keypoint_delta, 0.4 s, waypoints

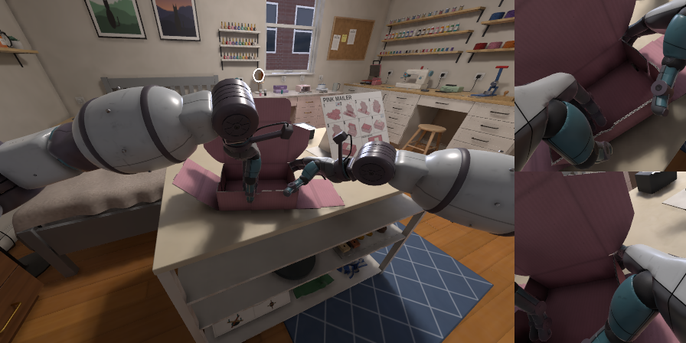R 89 329 457, -82 57 -6, 6 19 98, 119, tips 31 -31 141, 30 154 134, 6 158 132. L -19 312 389, 0 98 -21, -1 -21 -98, 27, tips 21 -34 153, 29 -82 154, 6 -81 155. Base. Head 1 32. Camera 1182, 0 53 85, 100 0 0

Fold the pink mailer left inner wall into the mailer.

R498509498499505504500497505t491507503i500497502m499497501 L491443490495503509503499510t500500500i500500500m500500500 B500500500 E500500
